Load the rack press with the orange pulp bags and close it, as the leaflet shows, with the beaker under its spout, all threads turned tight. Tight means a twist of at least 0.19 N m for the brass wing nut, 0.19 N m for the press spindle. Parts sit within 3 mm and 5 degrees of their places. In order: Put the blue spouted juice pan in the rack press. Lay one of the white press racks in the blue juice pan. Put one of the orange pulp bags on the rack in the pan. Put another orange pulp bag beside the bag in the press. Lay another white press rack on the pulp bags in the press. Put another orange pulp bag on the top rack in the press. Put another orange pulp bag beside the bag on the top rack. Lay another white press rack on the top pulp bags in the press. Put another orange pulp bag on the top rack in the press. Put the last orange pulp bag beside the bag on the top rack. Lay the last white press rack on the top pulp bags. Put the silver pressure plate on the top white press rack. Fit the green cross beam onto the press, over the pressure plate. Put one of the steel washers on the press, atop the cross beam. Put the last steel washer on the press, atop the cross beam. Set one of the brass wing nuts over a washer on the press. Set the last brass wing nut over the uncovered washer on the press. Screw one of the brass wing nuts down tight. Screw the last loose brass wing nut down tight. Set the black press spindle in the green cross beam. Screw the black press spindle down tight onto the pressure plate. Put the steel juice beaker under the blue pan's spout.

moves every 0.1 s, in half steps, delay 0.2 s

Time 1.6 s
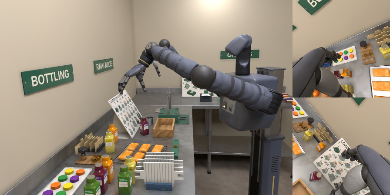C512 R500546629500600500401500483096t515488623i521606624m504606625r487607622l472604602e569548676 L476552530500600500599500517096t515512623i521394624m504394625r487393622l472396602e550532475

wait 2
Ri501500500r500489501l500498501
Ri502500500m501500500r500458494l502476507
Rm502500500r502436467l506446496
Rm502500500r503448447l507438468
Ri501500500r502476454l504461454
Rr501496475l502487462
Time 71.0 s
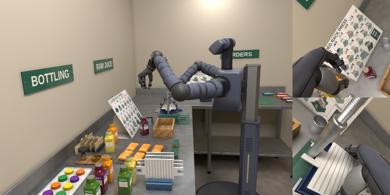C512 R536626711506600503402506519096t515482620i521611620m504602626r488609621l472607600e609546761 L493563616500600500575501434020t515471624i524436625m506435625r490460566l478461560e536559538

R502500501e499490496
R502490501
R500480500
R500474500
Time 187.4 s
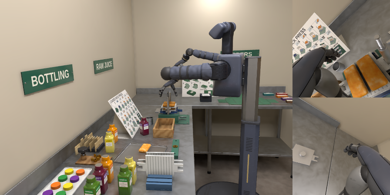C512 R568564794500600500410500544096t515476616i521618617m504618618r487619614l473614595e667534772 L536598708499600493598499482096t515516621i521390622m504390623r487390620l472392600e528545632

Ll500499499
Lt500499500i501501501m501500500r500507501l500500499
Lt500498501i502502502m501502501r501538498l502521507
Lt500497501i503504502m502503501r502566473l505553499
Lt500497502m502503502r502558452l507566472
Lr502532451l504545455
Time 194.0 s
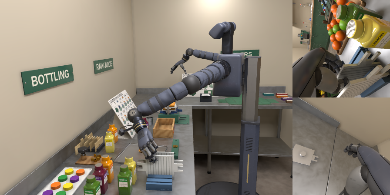C512 R568564794500600500410500544096t515476616i521618617m504618618r487619614l473614595e667534772 L499623488557582492514500599011t515467624i524440626m506441625r490460566l478461560e547548527

L500498500t500497500i500506500m500505500
Lt499500500i500503500m500501500
Lt501487495i499506497m500506496r500500499l501500498
Lt503474488i497511494m499511493r500500497l501500497
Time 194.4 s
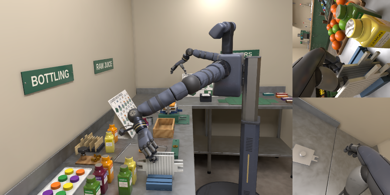C512 R568564794500600500410500544096t515476616i521618617m504618618r487619614l473614595e667534772 L499623488557582492514500599004t515464625i524446626m506446626r490460566l478461560e547548527

R502500492r500500501 L500498500t504466482i496515492m499515490
R505502457 L500486500t504468484r500500497l501500497
R509502417499504496500 L500468500i496516492m499515491r500500497
R506504397498510487500r500499500 L502444501l501500497
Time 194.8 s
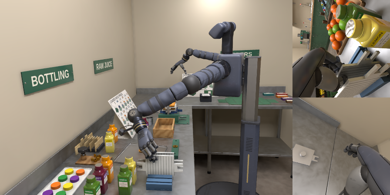C512 R568564792500600500410500544096t515476616i521618617m504618618r487619614l473614595e668534771 L499623488557582492514500599000t515461623i523446625m504447625r490460563l479461557e547548527

R499502393496516480500 L502422499r500500497
R490506395494522473500 L500412500
R485508399491526468500e408458506 L498410501i500515493r500499497l500500498
R480508400489526467500 L495410503
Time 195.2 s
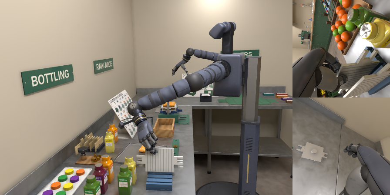C512 R569564773508600498414508550096t515476616i521617617m504618618r487618615l473614595e665533772 L499612488557582492514500599000t515462624i519447624m508447624r490460561l480461554e551544524

R480506400489526467500 L488412507
R481508398487524469500 L464420521500506500500t504468484r499499498l500499499
R478508399484524470500 L438432538499516502500
R475510403483526472500 L425440553499528502500
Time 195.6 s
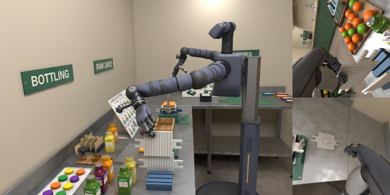C512 R566566748532594486432533565096t515476616i521617617m504618618r487618615l473614595e638523772 L497590489557582492514500599000t515462624i519447624m508447624r490459558l479461553e552541523

R475514403483526472500e404482466 L425446561499538504500
R478512401482526471500e414476461 L431450569498546506500m497515492r500499499l500499499
R478510401479526473500e422478460 L439454576500548506500e488484511
R477508403477526474500e428492461 L447460584501546504500
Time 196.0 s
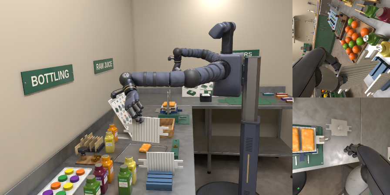C512 R562568728545584470451551571096t515476616i521617617m504618618r487618615l473614595e622520767 L483579498553583482532500595000t515462624i519447624m508447624r490459557l479460552e547540527

R477506405476528476500e432506463 L454464590503546505500t503469484i502519491m500512493r500499499l500499500
R472502406476528476500e440516465 L464472598503546505500
R470496407473526477500e442518464 L475476601503546505500
R465486410471526479500e448516463 L489482603503546505500t501469484i499518492
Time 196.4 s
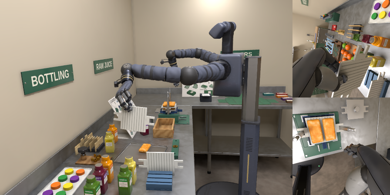C512 R557569704552565445481572567096t515476616i521617617m504618618r487618615l473614595e602519756 L469570518538585464566502575000t516461623i519445625m504449624r490457556l478459551e544537529

R457482414470528481500 L502486603505546506500
R445484419472528483500 L516488605505546504500
R437488426472528483500 L527490604506546502500t501470485i501520491
R431496433469526484500 L536494603506546502500
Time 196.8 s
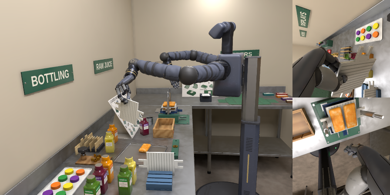C512 R549566686549546426503584554096t515476616i521617617m504618618r487618615l473614595e594522750 L467567537522587456586504551000t515461623i518445625m503448624r490457556l478458551e545537528

R426502435467526486500 L542494601506544502500
R423510439468528488500 L549492599506544502500i497513494m502514492
R425514446471526491500 L553490594506546502500t502469484i496510496m502515492
R454512467483516495500 L558486591506546500500
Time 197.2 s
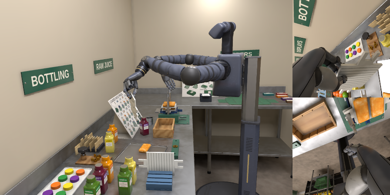C512 R534564670537522410522592532096t515476616i521617617m504618618r487618615l473614595e583530740 L473565559505589454598505520000t514461624i525448625m503446625r490457556l478458551e547537526

R485504489 L561484590506546500500i497513494
L561480588506546500500
R503498505499500502500 L561478588507546498500
R501500502 L559476587507546498500e497488503
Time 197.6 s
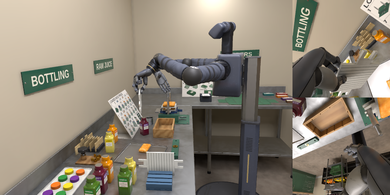C512 R523565662527508404530594516096t515476616i521617617m504618618r487618615l473614595e578537734 L486562582486590459598506481000t513461623i525446625m501447625r490457556l478458551e549537525

L559478589507546498500e492482506
L557480588507546498500e486484510
L559482587507546496500e479490521
L559482587507546496500e477492522
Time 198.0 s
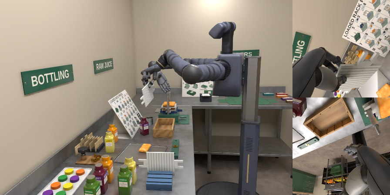C512 R523565662527508404529594516096t515476616i521617617m504618618r487618615l473614595e578537734 L498557601475592470586507449000t513461623i526447625m501446625r490457556l478458551e547534527

L559484589506546495500t504469484i495513494m504516491e471488527
L559488589505546497500e467488532
L559492589505546497500e466486536
L559496587506544495500i495514493
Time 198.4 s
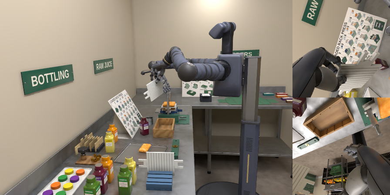C512 R523565662527508404529594516096t515476616i521617617m504618618r487618615l473614595e578537734 L511554620469594484564508423000t513461623i526447625m503446625r490457556l478458551e541532533

L561498588504544495500
L561500588504544495500
L557502582504542495500
L535502550503526497500t505470485i495515493m500517490
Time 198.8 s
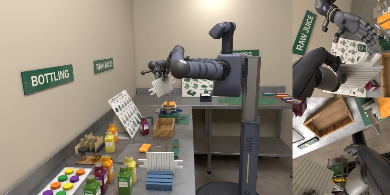C512 R523565662527508404529594516096t515476616i521617617m504618618r487618615l473614595e578537734 L524553640468595497535509407000t513461623i525447625m505445626r490457556l478458551e532529544

L512500516502510499500
L501498498
hold
hold
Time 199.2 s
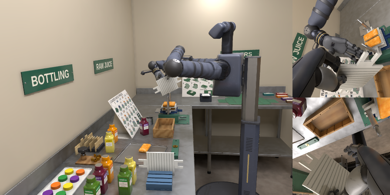C512 R523565662527508404529594515096t515476616i521617617m504618618r487618615l473614595e578537734 L530554649470595503520510402000t513461623i524447625m505446626r490457556l478458551e529529548

hold
R501500504
L499500502
R502500501
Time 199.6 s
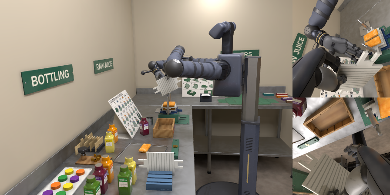C512 R523565662527508404529594516096t515476616i521617617m504618618r487618615l473614595e578537734 L530554649470595504520510402000t513461623i524447625m505446626r490457556l478458551e529529548

hold
Lt506470485
hold
R504504487495502496500
